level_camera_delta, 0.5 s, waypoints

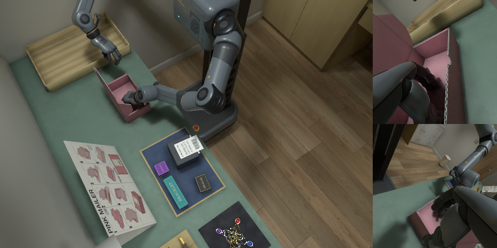R -382 1109 921, -5 100 -8, 84 0 -54, 54, tips 16 12 123, 27 82 125, 6 82 125, -13 40 67. L -275 1264 743, -1 100 -1, 91 1 -42, 55, tips 16 -10 123, 27 -82 124, 6 -82 124, -13 -40 67. Base. Camera 2063, -1 90 45, 100 1 0

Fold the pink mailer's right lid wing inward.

R456508489492458490501t500500500i500500500m500500500r500500501 L501511499501500500498t501497501i500500500m500499501r500500500 B500500500
